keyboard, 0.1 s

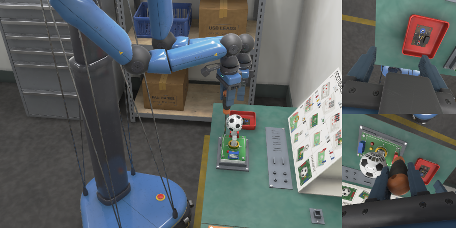R 182 833 1196, 0 100 0, -37 0 93, 33. L 268 929 1392, 0 100 0, -15 0 -99, 84. Base. Camera 1045, -2 60 80, 100 3 0

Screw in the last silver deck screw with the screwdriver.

R> s1 q13 x33
